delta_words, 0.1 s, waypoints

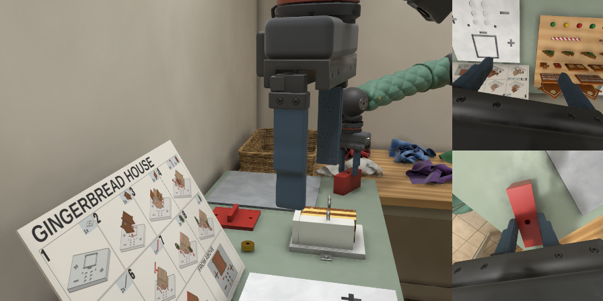R 366 389 1226, 0 100 0, -73 0 68, 34. L 71 106 340, 0 100 0, -43 0 -90, 110. Base. Camera 453, 0 25 97, 100 2 0

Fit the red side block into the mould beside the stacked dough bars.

R left 1 up 15 near 2 ccw 4 close 10 L right 0 tipaway 0 B500500500
